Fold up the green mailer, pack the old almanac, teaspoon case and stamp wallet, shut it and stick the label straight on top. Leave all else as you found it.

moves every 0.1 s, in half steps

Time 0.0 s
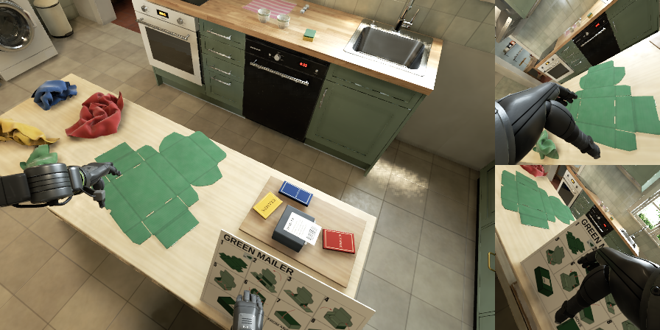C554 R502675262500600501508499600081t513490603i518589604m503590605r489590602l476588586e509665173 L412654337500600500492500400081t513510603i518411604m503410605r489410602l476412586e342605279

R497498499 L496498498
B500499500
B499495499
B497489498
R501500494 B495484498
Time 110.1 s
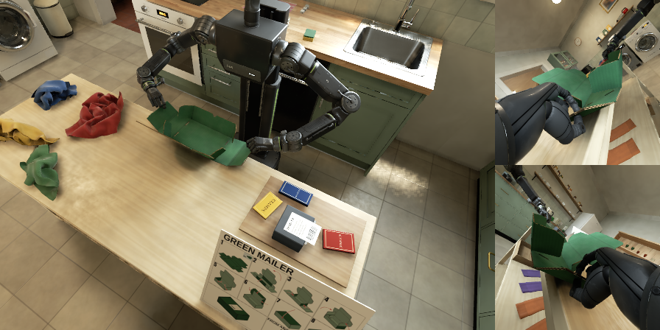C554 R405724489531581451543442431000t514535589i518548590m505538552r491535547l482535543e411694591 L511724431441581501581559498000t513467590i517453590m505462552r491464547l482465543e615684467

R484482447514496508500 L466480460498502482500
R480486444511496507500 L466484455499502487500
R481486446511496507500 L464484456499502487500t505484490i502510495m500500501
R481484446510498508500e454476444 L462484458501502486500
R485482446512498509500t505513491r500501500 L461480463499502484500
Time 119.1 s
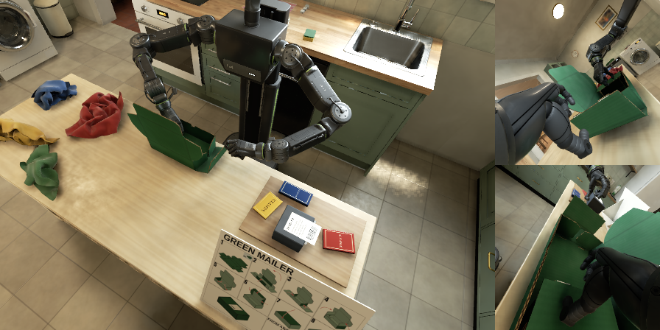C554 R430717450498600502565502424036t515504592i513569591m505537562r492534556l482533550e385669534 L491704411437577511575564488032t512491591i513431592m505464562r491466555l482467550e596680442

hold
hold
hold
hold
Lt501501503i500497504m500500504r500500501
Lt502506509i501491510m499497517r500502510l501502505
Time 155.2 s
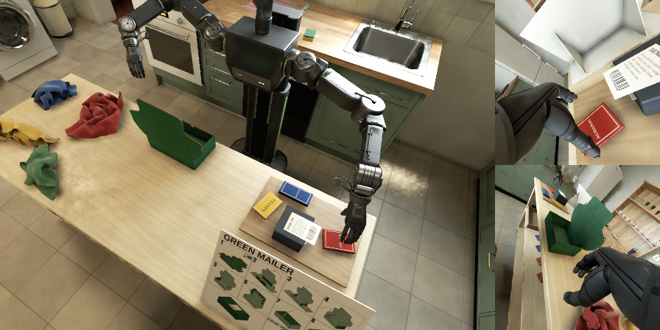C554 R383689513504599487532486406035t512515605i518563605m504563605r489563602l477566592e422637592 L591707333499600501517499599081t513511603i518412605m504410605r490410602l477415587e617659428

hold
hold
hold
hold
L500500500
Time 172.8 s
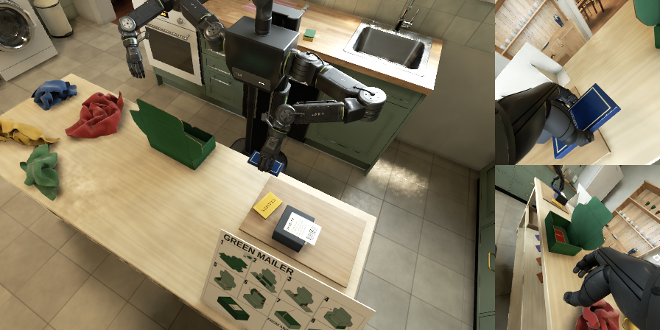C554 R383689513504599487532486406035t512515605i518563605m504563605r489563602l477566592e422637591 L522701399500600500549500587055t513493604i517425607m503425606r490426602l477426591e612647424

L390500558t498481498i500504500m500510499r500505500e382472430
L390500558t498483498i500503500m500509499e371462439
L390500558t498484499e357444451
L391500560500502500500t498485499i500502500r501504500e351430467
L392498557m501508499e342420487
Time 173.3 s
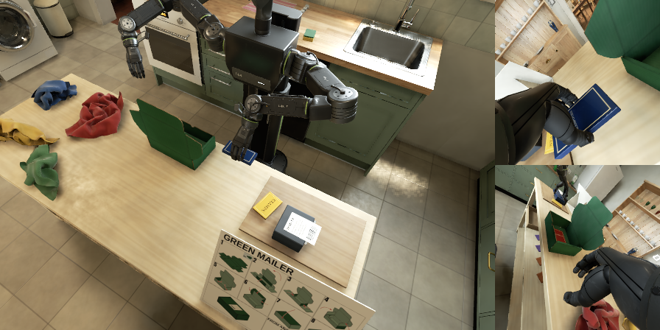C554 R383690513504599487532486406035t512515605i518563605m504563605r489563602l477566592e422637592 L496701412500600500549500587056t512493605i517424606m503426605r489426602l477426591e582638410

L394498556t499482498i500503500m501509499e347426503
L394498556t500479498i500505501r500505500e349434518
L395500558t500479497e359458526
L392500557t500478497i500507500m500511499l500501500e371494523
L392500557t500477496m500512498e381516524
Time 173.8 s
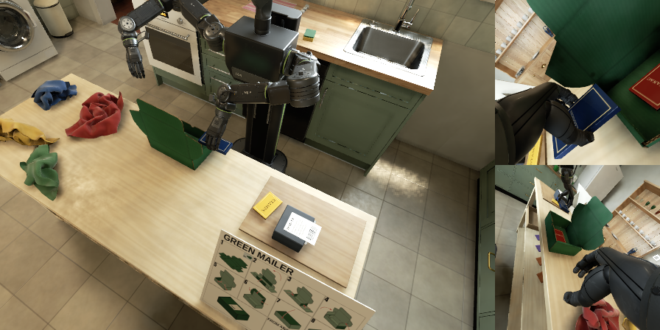C554 R383690513504599487532486406035t512515605i518563605m504563605r489563602l477566592e422637592 L471701424501600500549500587055t513493605i518425607m503425606r489425602l477427591e548626413

L392498557i500508499e387522530
L392498557499502503500i500507500r501505500e392520538
L392498557t499480497i500506500m501511498e394522546
L392500557t498484498i500503500m501508499r501504500e402536546
L392500557t498488499i500501500m501507499r500502500e410564541
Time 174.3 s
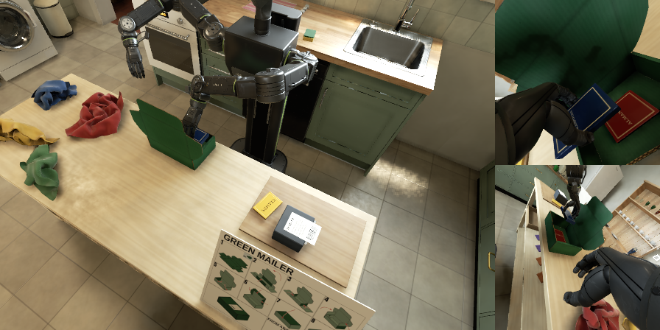C554 R383690513504599487532486406035t512515605i518563605m504563605r489563602l477566592e422637592 L448702435501600500550500587055t513493604i518425606m504426605r490426602l477427591e523631421

L400500555t498491500i500499500m500506500e418570543
L433498536t498493500i500498500r500503500e446552531
L470498516e472522519
L495498503t499488499i500503500m500508499
Lt500480498i500507501m500509499
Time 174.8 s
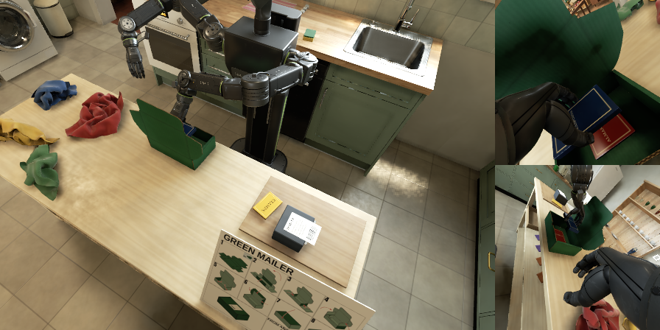C554 R383690513504599487532486406035t512515605i518563605m504563605r489563602l477566592e422637592 L434702442500600500550500587056t512494604i518424606m503426606r489426602l477427591e512640427

Lt500477497i500508500m500510498r501504500
Lt500478497l500501500
Lt500480498i499506500
Lt500482498i499505500m501510499r500504500
L504496500t500484498i500503500m501508499
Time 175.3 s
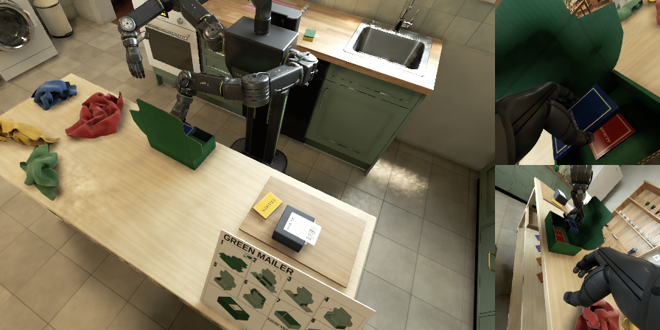C554 R383690513505599487532486406035t512515605i518563605m504563605r489563602l477566592e422637592 L434702442500600500550500587056t512493605i517425606m503426605r490426602l477428591e512640427

Lt500486499i500502500m501509499r500503500
L503498498t500487499m500508499
Lt499488499i500502500
Lt499489499i500501500
hold
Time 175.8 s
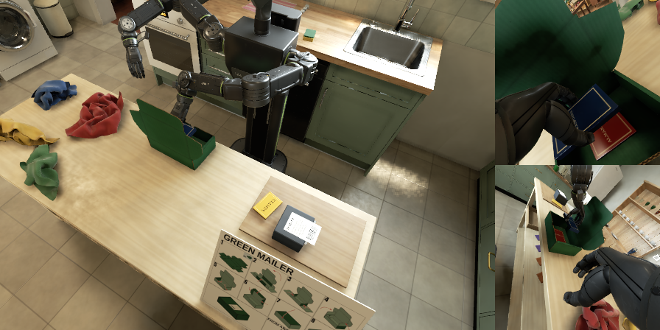C554 R383690513504599487532486406035t512515605i518563605m504563605r489563602l477566592e422637592 L434702442500600500550500587056t513494604i518424606m503426605r490426602l477428591e512640427

L504514502t499490499m501507499e500522496
L506544501t499490500e495544496
L506574501e492564498
Re497504499 L504590502r500502500e494582499
L504588502e497584502
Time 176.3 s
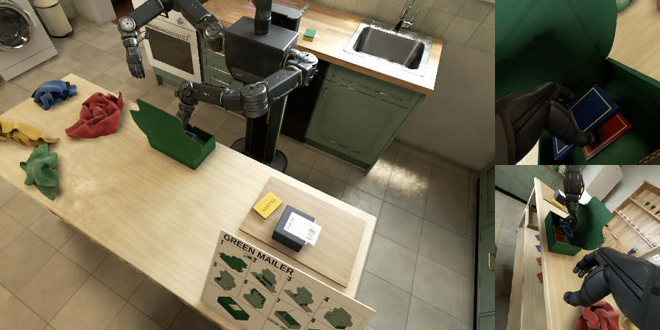C554 R383690513504599487532486406035t512515605i518563605m504563605r489563602l477566592e422637592 L435715442500600500550500587057t513494605i518424606m504426605r490426602l477428591e512650426

L504576502t499486499i500502500m500508499r500503500e499578503
Re499500498 L504562502t499485499i500503501e500562504
L504546502t499484499e500548504
L503528501t499485499e500528504
Lt499483498i500505500m501509499e500520504
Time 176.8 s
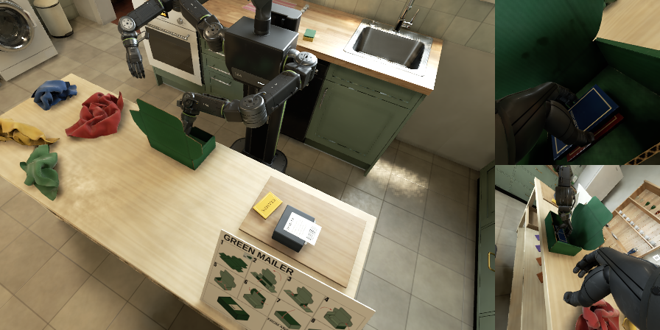C554 R383690513504599487532486406035t512515605i518563605m504563605r489563602l477566592e422637592 L435727442500600500550500587056t513493605i518425606m503426605r489426602l477428591e512663427

Lt499479498i500506500m501510499r500504500
Lt499478497i500507500
Lt499480497i500506500
Lt499481498i500505500
Lt499490499i500503500m500505499r500502500
L503496501t500500501i500500501m500501500r500501500
L503494501t500501500i500499500m500499500r500499500l500499500
Lt500501500i500498500m500498500r500498500l500498500
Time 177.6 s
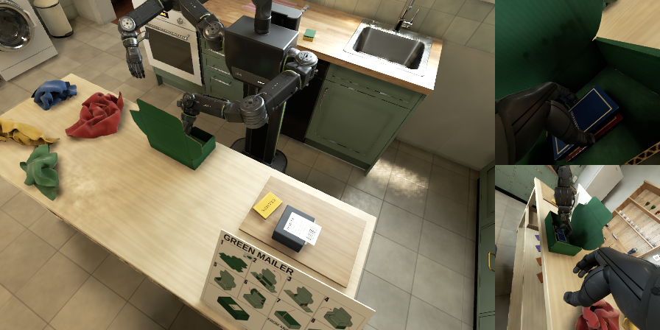C554 R383690513504599487532486406035t512515605i518563605m504563605r489563602l477566592e422636592 L435727442500600500550500587059t513496605i518424606m503425605r489425602l477427591e512664427

L503482501t500501500i500497500m500497500r500497500l500497500e496482500
L503460501t500502500i500497500m500497500r500497500l501499500e494460499
Re500504500 L501430502t500511500i500492499m500492500r500491500l500490497e494430499
Re500506500 L501402502t500513499i500491499m500489500r500490500l499487495e496408498
L514392496i500492498e510398494
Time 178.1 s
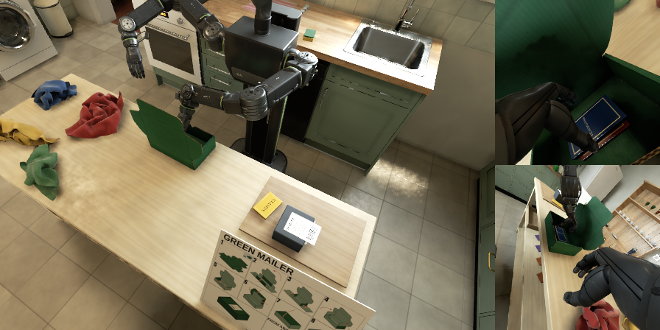C554 R383690513504599487532486406035t512515605i518563605m504563605r489563602l477566592e422637592 L435714442500600500550500586081t513507604i518413605m503414606r489415602l477416588e512653426

L537396487i500496499r500494500e530400484
L567422475r500497500e553406472
L597454464i500498499e572406468
L618482456502504499500e591428458
L625494451501510497500
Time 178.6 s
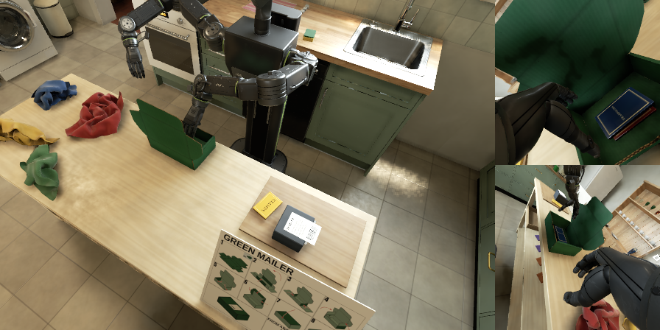C554 R383690513505599487532486406035t512515605i518563605m504563605r489563602l477566592e422637592 L452701435499600500552501586081t513509604i518412604m503412605r489411602l476413586e525632420

L615498450501522497500
L597500452501532497500
L574500457502540499500
L557500463502544499500e597500478
L543498467500546500500e586496487
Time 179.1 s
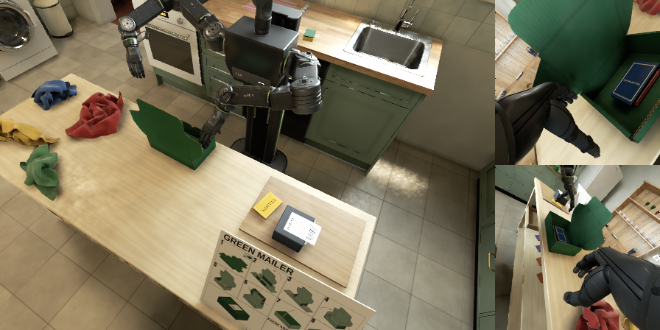C554 R383690513504599487532486406035t512515605i518563605m504563605r489563602l477566592e422637592 L471701425499600500573500569081t513509604i518412604m503412605r489411602l476413586e550630411

L535500469499546498500
L532500471500546500500
L532500468500546500500
L535500465500544500500
L538500463500544500500
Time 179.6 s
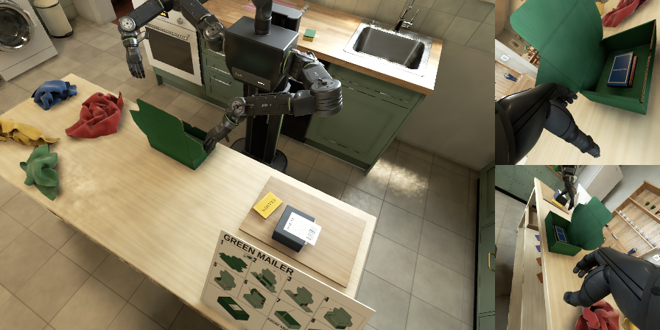C554 R383690513505599487532486406035t512515605i518563605m504563605r489563602l477566592e422637592 L478702418500600500592500538081t513509604i518412604m503412605r489411602l476413586e567630410

L545502458502546499500
L550504451500546500500
L557504444500546500500e566526504
L565506434500546500500e572546503
L574508429500546500500
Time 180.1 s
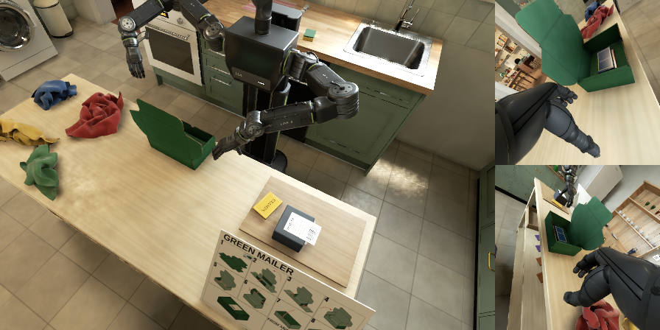C554 R383690513505599487532486406035t512515605i518563605m504563605r489563602l477566592e422637592 L490703406500600500600500504081t513509604i518412604m503412605r489411602l476413586e582634411

L581510425500546500500
L581510422500546500500
L581508422500548500500
L581508422500548500500
L581510422500546500500e508526502
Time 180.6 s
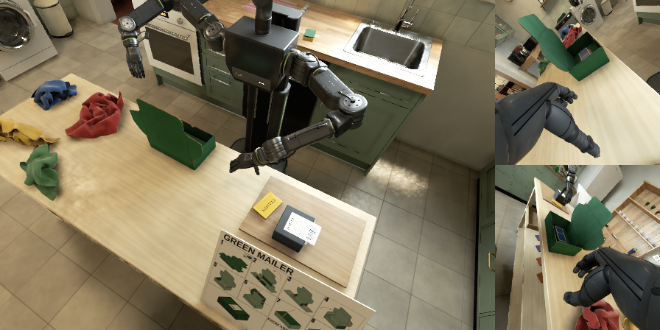C554 R383689513504599487532486406035t512515605i518563605m504563605r489563602l477566592e422637592 L506705390500600501596500472081t513509604i518412604m503412605r489411602l476413586e593647413

L583510421500546500500e493518497
L583510421498546501500e480514491
L575508428498544501500e468510487
L563508438499538498500
L553508449499532498500e459500487
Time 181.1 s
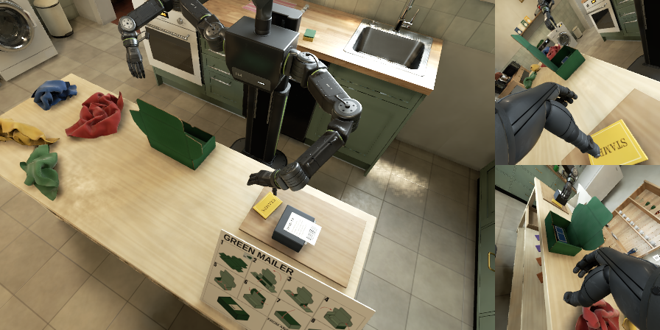C554 R383689513504599487532486406035t512515605i518563605m504563605r489563602l477566592e422637592 L525707372499600501580502440081t513509604i518412604m503412605r489411602l476413586e589650411

L544506457498526497500e453476489
L530502472e460468489
L515498486498508497500
hold
hold
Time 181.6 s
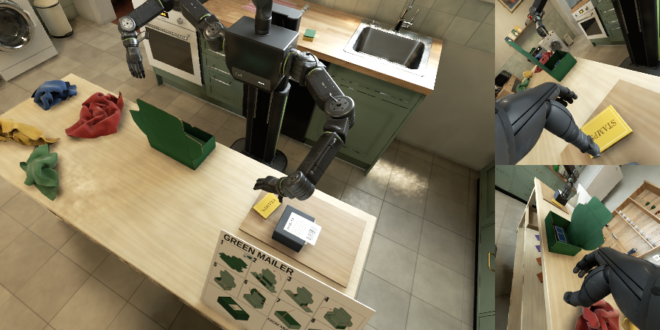C554 R383690513504599487532486406035t512515605i518563605m504563605r489563602l477566592e422637592 L529708368500600501574501432081t513509604i518412604m503412605r489411602l476413586e583646409

hold
L502540496t500499500r500501500l500501501
L503576493500504500500
L504592495
L502580499
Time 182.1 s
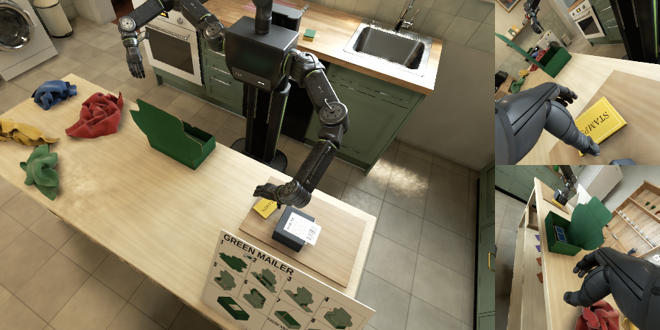C554 R383689513504599487532486406035t512515605i518563605m504563605r489563602l477566592e422637592 L530718366500600501573501431081t513508604i518412604m503412605r489412602l477414587e579652408

L503566501e480530498
L501554502
L503536501497500499500
L501516502
hold
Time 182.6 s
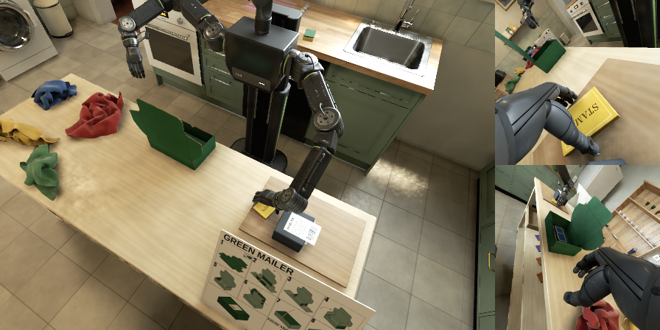C554 R383690513504599487532486406035t512515605i518563605m504563605r489563602l477566592e422637592 L530729366500600501572500431081t513508604i518412604m503412605r489412602l477414587e576658408

hold
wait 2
Lt500494501i500506501m500502500r500503500l500502501
Lt500492501i500508501m500508500r500509500l500504502
Li500508501m500511500r500510500l500504502
Lt500495500i500506500m500504500r500505500l500505502
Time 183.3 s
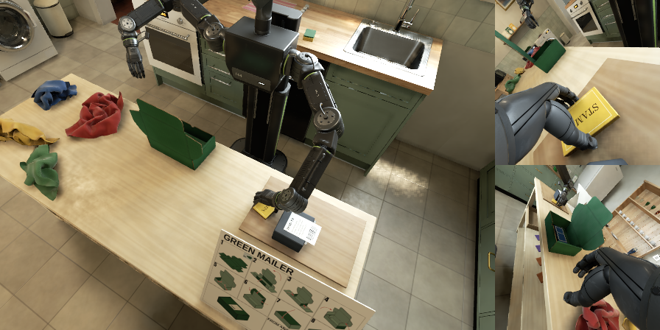C554 R383690513504599487532486406035t512515605i518563605m504563605r489563602l477566592e422637592 L530729366500600500572500431068t513501605i518420605m503420605r489421602l477419589e576658408

Lt499497500m500504500r500503500
Lt500494501m500501500r500504500l500504501
Lt500484501i500507501m500504500
Lt501476500i500511501m500505500
Lt501478499
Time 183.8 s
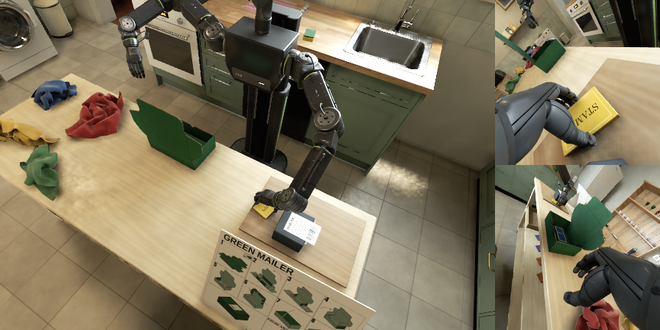C554 R383690513504599487532486406035t512515605i518563605m504563605r489563602l477566592e422637592 L530729366500600500572500431064t513498605i518422605m503422605r489422602l478427592e576658408

Lt501477499i500513501m500506500r501504500
L501496502t500477498i499514500m500507499
L501478502
L503454501t500477498
L503418501
L500392504t500479499i500511501m500505500e519438505
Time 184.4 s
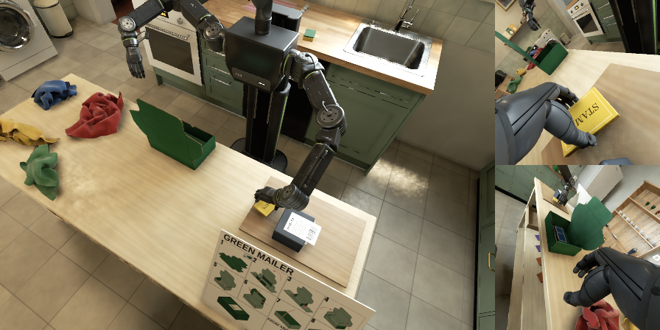C554 R383690513504599487532486406035t512515605i518563605m504563605r489563602l477566592e422637592 L529724366500600500572500431063t514498605i517423605m503422605r490423602l478427592e579654408

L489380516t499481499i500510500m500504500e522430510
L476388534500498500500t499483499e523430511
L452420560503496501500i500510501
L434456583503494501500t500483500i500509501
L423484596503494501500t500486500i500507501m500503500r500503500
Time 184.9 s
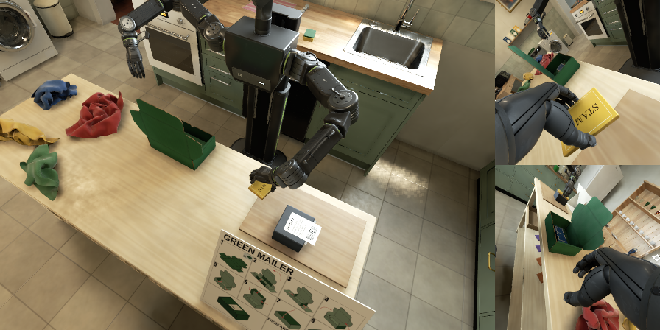C554 R383689513504599487532486406035t512515605i518563605m504563605r489563602l477566592e422637592 L524702373500600500573500432064t513498605i517422606m503422605r490422602l478426592e585641411

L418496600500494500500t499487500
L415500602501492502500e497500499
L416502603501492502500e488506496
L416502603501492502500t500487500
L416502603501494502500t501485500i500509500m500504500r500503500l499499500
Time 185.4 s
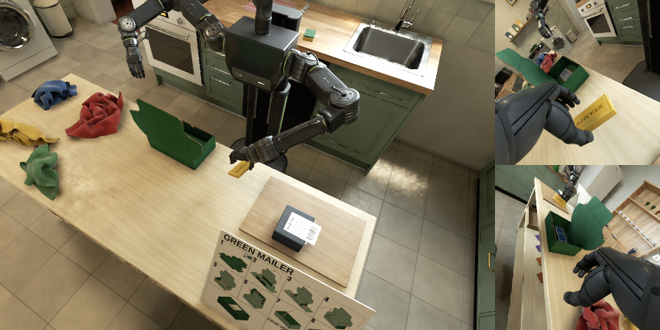C554 R383690513504599487532486406035t512515605i518563605m504563605r489563602l477566592e422637592 L503701397501600500577499437051t512489605i517428606m503424605r490425602l478426592e583639410

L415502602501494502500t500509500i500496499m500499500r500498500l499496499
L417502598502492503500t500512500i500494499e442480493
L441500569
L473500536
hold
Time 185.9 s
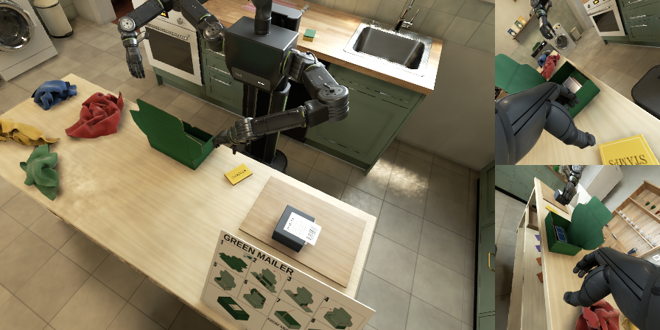C554 R383690513505599487532486406035t512515605i518563605m504563605r489563602l477566592e422637592 L487701415501600500580500440061t512497605i518424605m503424605r490423602l477422591e574636409

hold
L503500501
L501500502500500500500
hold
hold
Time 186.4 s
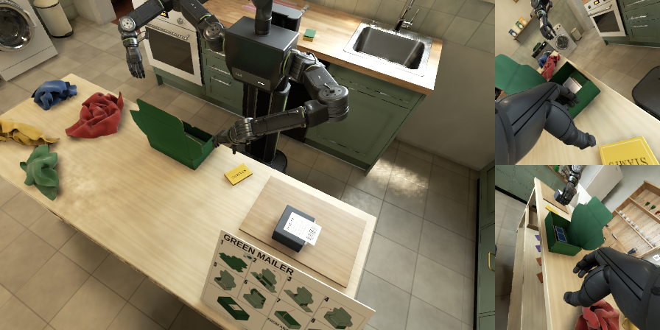C554 R383690513504599487532486406035t512515605i518563605m504563605r489563602l477566592e422637592 L487701415500600500580500440062t512498605i518424605m503423605r490423602l477422591e574636409

L528516481500516500500t500502500i500498500m500498500r500498500l500498499
L551534461500530500500t500507500i500493500m500493500r500493500l500494497
L570546445500540500500t500512499i500491500m500488500r500488500l500491496
L568546446500540500500e514542496
L548532463500530500500i500495500e506522499
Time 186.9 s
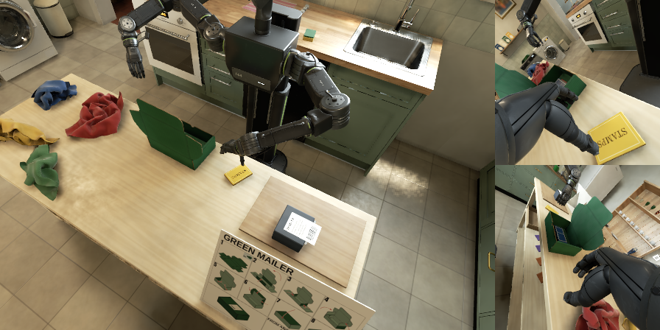C554 R383689513504599487532486406035t512515605i518563605m504563605r489563602l477566592e422637592 L495707408500600500569500427080t512507604i518415605m503414605r489414602l477417589e578644408

Ll499497498
L508504498
hold
hold
L503538498t500499501m500501500r500501500l500498499
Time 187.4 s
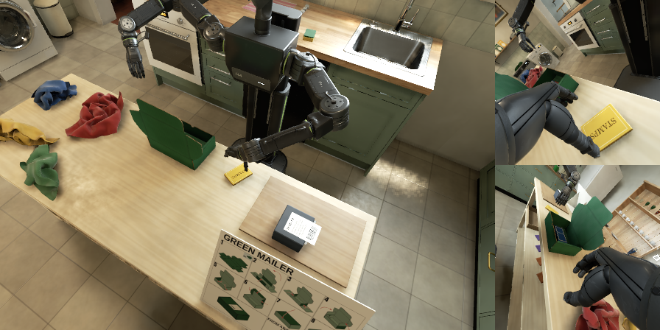C554 R383690513504599487532486406035t512515605i518563605m504563605r489563602l477566592e422637592 L499710405500600500561500421081t512510603i518414605m503411605r489411602l477415588e577645408

L503576498498502501500
L503590498
L503578501e481538495
L503564501e485528498
L504554502e485524498
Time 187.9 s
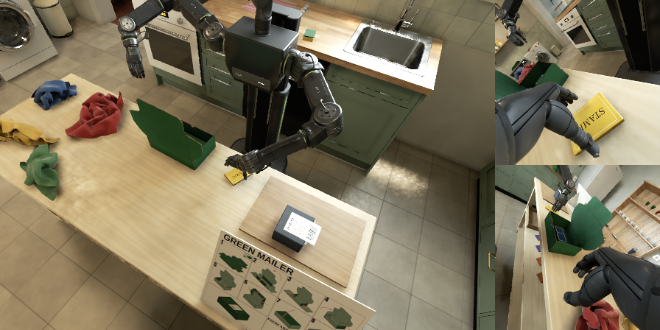C554 R383690513504599487532486406035t512515605i518563605m504563605r489563602l477566592e422637592 L500727404500600500560500420081t512509604i518414605m503412605r489412602l477413586e574653407

L503536501
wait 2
L503500501500500500500
hold
Lt500498501i500501500m500503500r500504500l500502501
Lt500492501i500507500m500508500r500509500l500506503
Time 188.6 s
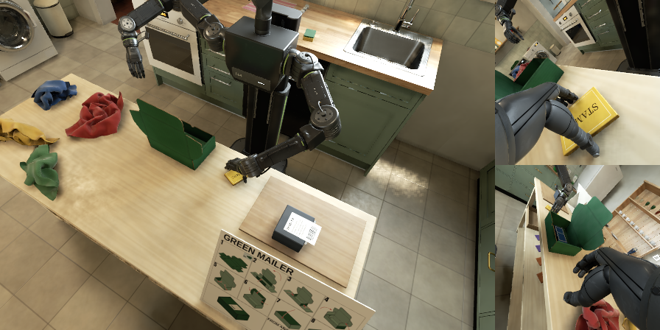C554 R383690513504599487532486406035t512515605i518563605m504563605r489563602l477566592e422637592 L500732404500600500560500420081t512508604i518415605m503413605r490413602l477414587e573655407

Lt500494501i500504500m500501500r500505500l500504502
L501498502t500491502i500503501m500502501r500503500l500503502
Lt500499499i500499499m500504500r500504500l499500500
Lt500499499i500502499m500504500l500502501
Li500501499m500504500l500503501
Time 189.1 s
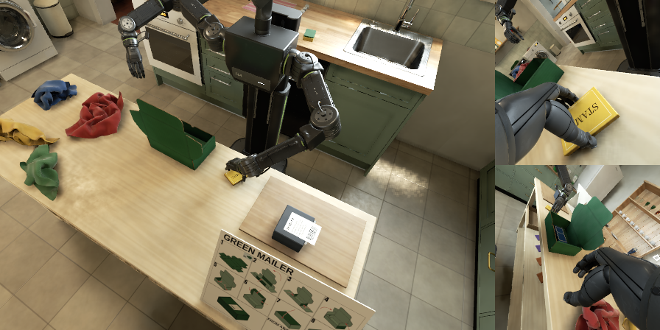C554 R383690513504599487532486406035t512515605i518563605m504563605r489563602l477566592e422637592 L500731404500600500560500420068t513500605i517420606m503420605r490421602l477420590e573655407

Lt500498500i500503500m500504500
Lt500493501m500502500r500503500l500503501
Lt500483501i500508501m500504500
Lt501475500i500512501m500505500r500504500
Lt501476499m500506500
L503496501i500513500m500507499r500505500l500501501
L503478501t500477498
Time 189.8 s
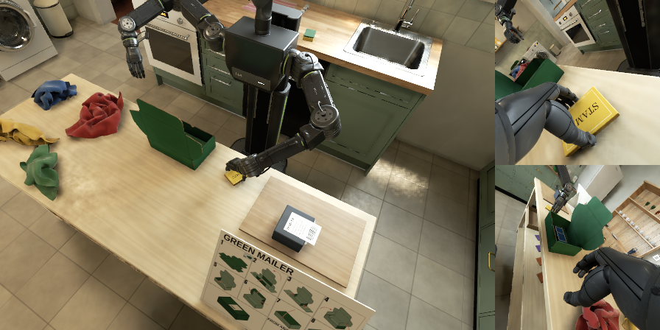C554 R383690513504599487532486406035t512515605i518563605m504563605r489563602l477566592e422637592 L500731404500600500560500420063t513497605i517422606m503422606r489423602l477423591e573655407

L503454501
L503420501
L499392503e517448504
L488380512500496500500t499478499i500511501e510438505
L471386525500490500500t499480499i500510501m501505500e499440506
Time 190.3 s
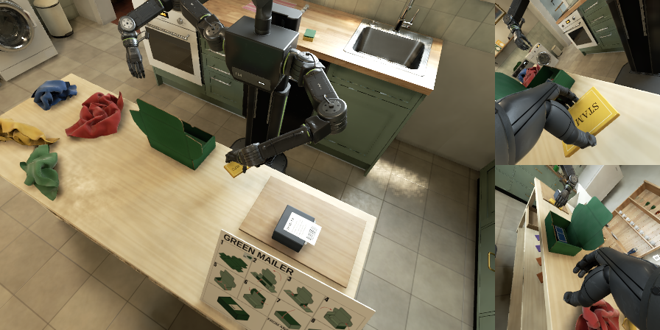C554 R383689513504599487532486406035t512515605i518563605m504563605r489563602l477566592e422637592 L499714405500600499561500421063t513498605i517422606m503423605r489423602l477425592e577646408

L447416547502480499500t499481499e482450504
L423448566502472499500e459456502
L408476580500466500500t499479499i500511500m500506500e442462501
L403490583501464502500e429462503
L399494581501466502500e415462507
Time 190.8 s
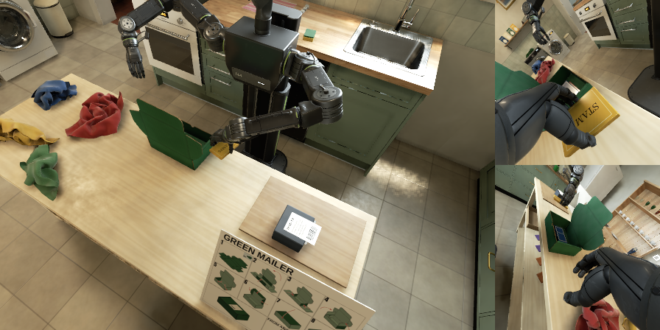C554 R383690513504599487532486406035t512515605i518563605m504563605r489563602l477566592e422637592 L482702418501600500576499435063t513498605i518423606m503422605r489423602l477425592e567636409

L397496577501470502500t499480499i500510500e403458515
L391496571499476503500t499481500i500509501m500505500
L388500566499482503500t499482500
L383500558t499483500i500508501r501504501
L382502552t500481499i500509500
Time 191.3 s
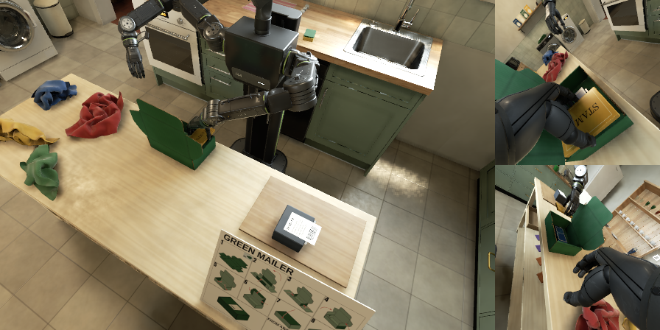C554 R383690513504599487532486406035t512515605i518563605m504563605r489563602l477566592e422637592 L457701433501600500586499449064t513498605i518422606m503422606r489423602l477425592e543629413

L379502548t500477498i500511500m500506499
L387502546i500512500
L422502534m500507499r500503500
L462500519t500481500i499510501m500506500
Lt500484500i499508501m500505500
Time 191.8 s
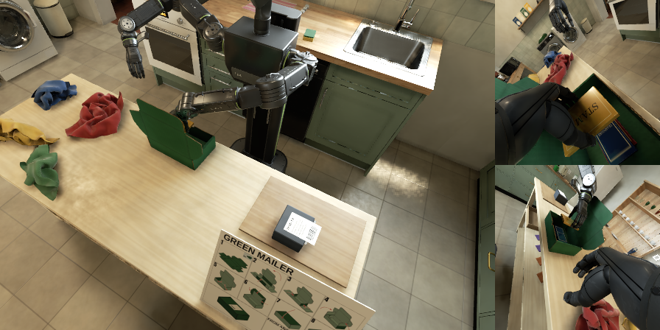C554 R383690513505599487532486406035t512515605i518563605m504563605r489563602l477566592e422637592 L436702442501600500586499449063t513498605i518422606m503422605r490423602l477425592e524635420

L502498499t500487500i500507500m500504500r500503500
Lt500485500i500508500m500505500
L502506499t500482500i500510501
L502536499501498502500t500483500i500509501
L503572501t500484500i500508501
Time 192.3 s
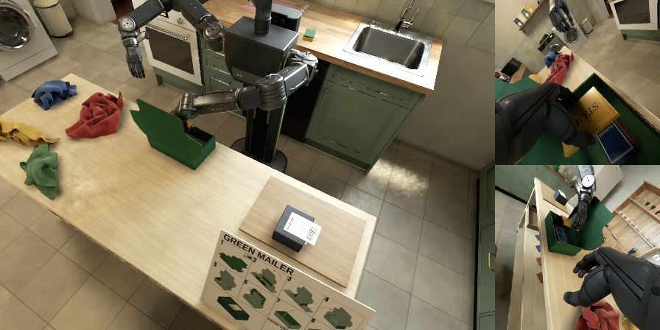C554 R383690513504599487532486406035t512515605i518563605m504563605r489563602l477566592e422637592 L435704441500600500586500450064t513498605i517422606m503422605r489423602l477425592e524636419

L504592500t500483500i500509500e481552500
L503592501t500481499i500510500
L503572501498500501500m501506499
L503552501m501506500
L504528502t500483500i500509501
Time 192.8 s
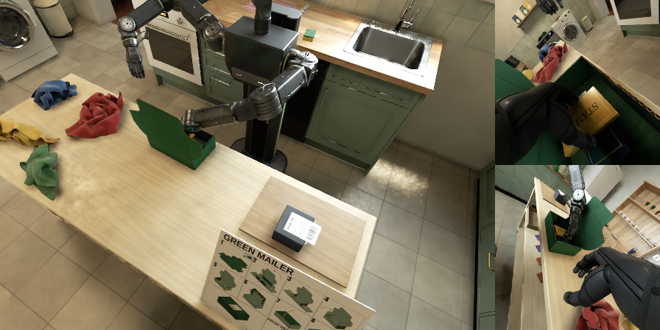C554 R383690513504599487532486406035t512515605i518563605m504563605r489563602l477566592e422637592 L435722441500600500587500450063t513498605i518422605m504422605r489423602l477425592e521647419

Lt499485500i500508501m500504500
Lt499487500i500507500
hold
Lt500484500i499508500m500505500
Lt500488501i500506501m500503500r500502500l499500500
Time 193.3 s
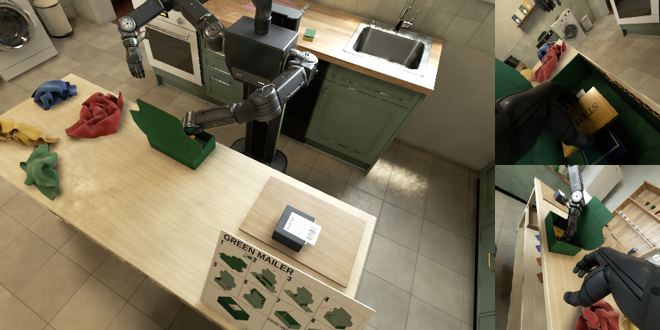C554 R383690513504599487532486406035t512515605i518563605m504563605r489563602l477566592e422637592 L435724441500600500587500450064t512499605i518423605m503422606r490423602l477425592e521648419

L503496501t500496500i500502500m500501500r500501500l499500500
Lt500501500i500499500m500499500r500499500l500499500
L503494501t500501500i500499500m500498500r500498500l500497499
L503490501t500501500i500498500m500498500r500497500l500496499
L503478501t500502500i500497500m500497500r500497500l500497499
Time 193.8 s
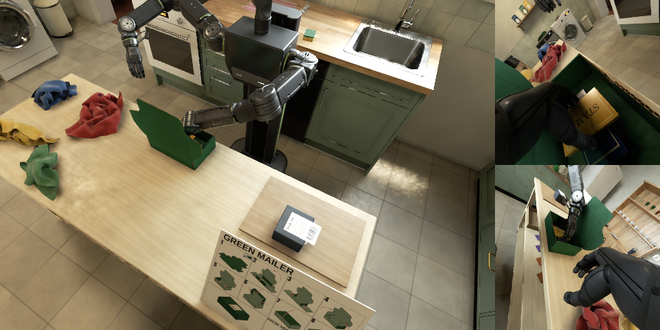C554 R383690513504599487532486406035t512515605i518563605m504563605r489563602l477566592e422637592 L435723441500600500587500450068t512501605i518421605m503421606r489421602l477424591e521647419

L503462501t500505500i500494500m500494500r500493500l500494497
L503440501t500509499i500492499m500491500r500492500l500493497
L504422502i500494499l500493497e510454501
L507408507t500505499r500495500l500494497e512440504
L513408518l499494497
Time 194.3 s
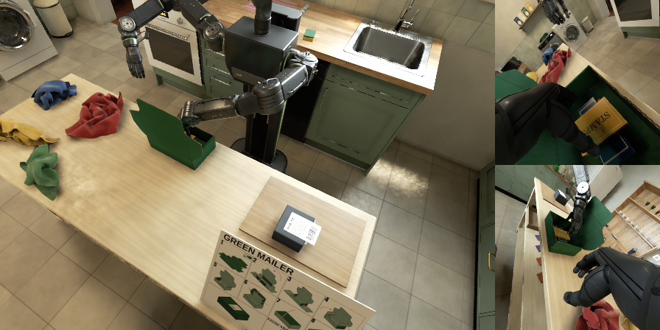C554 R383690513505599487532486406035t512515605i518563605m504563605r489563602l477566592e422637592 L436710442500600500587500450081t512510603i518411604m503411606r489412602l477416588e523638419

L526420538i500499500
L533436555
L530460545
hold
hold
